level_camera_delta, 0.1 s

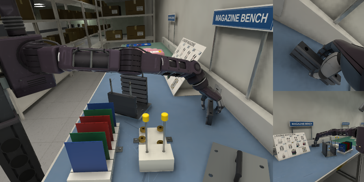R 304 380 583, 0 100 0, 93 0 -36, 36, tips 13 15 105, 18 63 105, 3 63 105, -10 64 102, -23 66 92. Base. Camera 415, -2 43 90, 100 6 0

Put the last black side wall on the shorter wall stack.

R500502500500500500501t500500500l500500500 B500500500
